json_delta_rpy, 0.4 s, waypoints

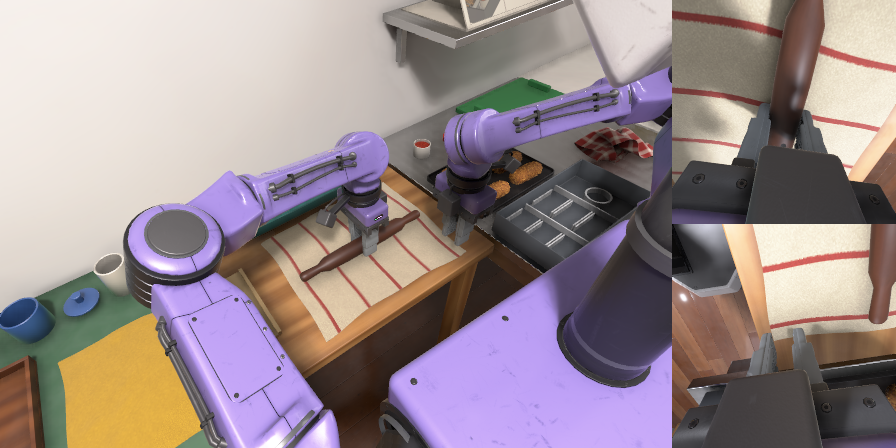R 354 -168 854, 0 0 -100, 100 4 0, 21. L 457 -27 823, 0 0 -100, -100 -4 0, 30. Base. Camera 21 253 1399, 63 -32 -71, -52 -85 -7

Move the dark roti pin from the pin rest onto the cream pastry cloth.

{"right": {"position": {"x": 0.1, "y": -0.2, "z": 0.5}, "rotation": {"roll": 0.0, "pitch": 0.0, "yaw": -0.2}}, "left": {"position": {"x": -0.8, "y": -0.4, "z": -3.3}, "rotation": {"roll": 0.0, "pitch": 0.0, "yaw": 0.6}, "grip": 0.01}, "base": {"forward": 0.0, "left": 0.0, "turn_left": 0.1}}
